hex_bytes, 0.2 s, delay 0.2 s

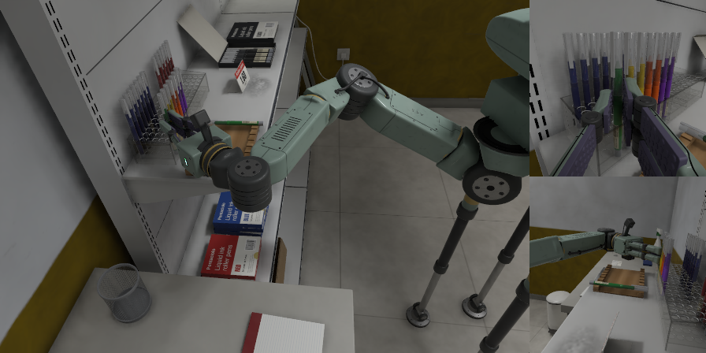R -217 415 618, -67 0 75, 75 1 67, 10. Base. Camera 728, -5 68 74, 100 7 0

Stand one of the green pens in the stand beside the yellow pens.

80080080080080D802C9B800800800
